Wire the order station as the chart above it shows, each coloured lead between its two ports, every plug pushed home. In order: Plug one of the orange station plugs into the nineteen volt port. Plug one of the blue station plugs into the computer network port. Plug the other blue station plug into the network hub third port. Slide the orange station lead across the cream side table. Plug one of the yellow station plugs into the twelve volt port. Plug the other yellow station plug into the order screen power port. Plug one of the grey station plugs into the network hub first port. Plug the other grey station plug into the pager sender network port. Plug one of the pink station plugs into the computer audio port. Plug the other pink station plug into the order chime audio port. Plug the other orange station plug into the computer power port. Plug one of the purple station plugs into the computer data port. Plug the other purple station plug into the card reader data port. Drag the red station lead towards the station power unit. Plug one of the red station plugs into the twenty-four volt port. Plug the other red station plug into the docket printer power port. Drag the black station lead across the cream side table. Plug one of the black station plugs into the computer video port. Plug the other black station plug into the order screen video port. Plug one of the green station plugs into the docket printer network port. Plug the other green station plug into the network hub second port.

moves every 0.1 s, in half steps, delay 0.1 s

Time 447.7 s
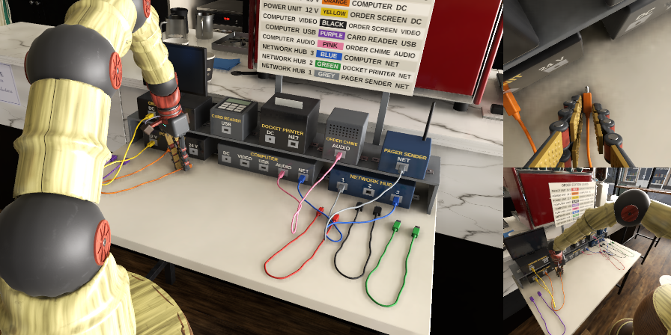C531 R451668533513598512567500426012e442535440

hold
hold
hold
hold
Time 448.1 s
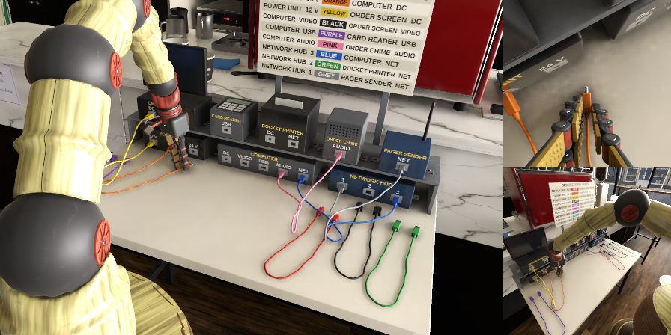C531 R451668533514598512567500426011e442535440

R502476494
R509458492
R526446485503490500500
R544452472500480500500
R557466462500470500500
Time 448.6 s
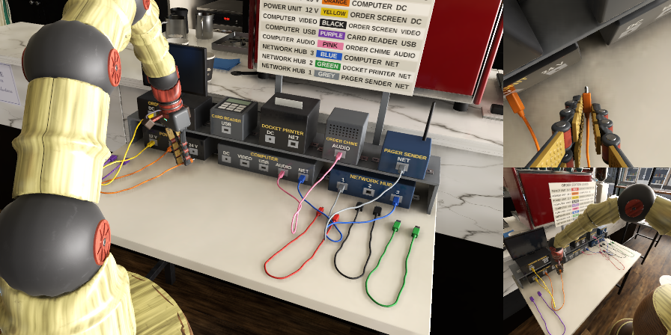C531 R453662532513598513569500427011e444530437

R567480460500466500500
R568494458498462499500
R567498462498464499500
R561504473498470499500
